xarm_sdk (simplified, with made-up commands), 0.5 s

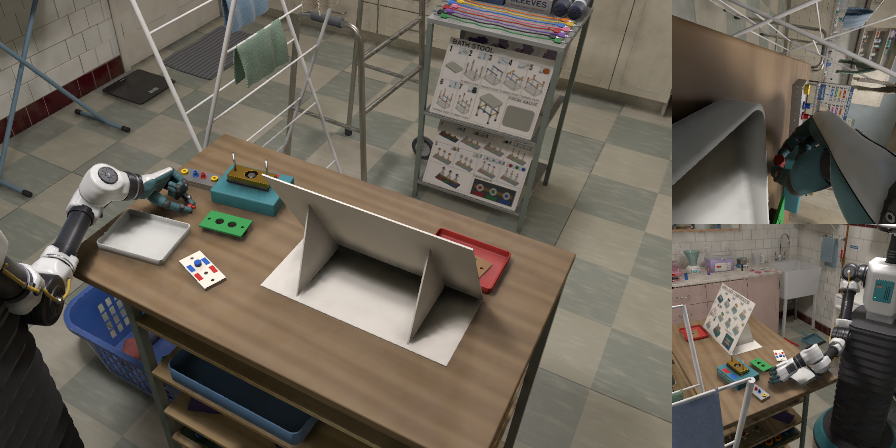R 565 -317 12, 0 -78 -62, 100 0 0, 3, tips 15 35 124, 16 61 125, 6 44 67, -10 40 59, -21 40 54. Base. Camera -612 -786 993, 76 7 -65, 9 -100 -1
arm.set_servo_cartesian([564.6, -317.4, 12.4, -179.7, 51.5, 90.4])
arm.set_gripper_position(27)
arm.move_thumb(15.2, 34.5, 124.0)
arm.move_index(15.6, 61.1, 125.1)
arm.move_middle(6.3, 44.0, 66.8)
arm.move_ring(-9.5, 40.1, 58.9)
arm.move_little(-21.2, 39.7, 53.6)
base.move(0.0, 0.0, 0.0)

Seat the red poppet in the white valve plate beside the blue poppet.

arm.set_servo_cartesian([564.1, -318.2, 28.9, -179.5, 46.9, 90.6])
arm.set_gripper_position(0)
arm.move_thumb(15.8, 41.6, 122.1)
arm.move_index(16.5, 54.5, 122.8)
arm.move_middle(6.3, 45.1, 64.7)
arm.move_ring(-10.4, 40.9, 58.2)
arm.move_little(-21.5, 41.3, 52.1)
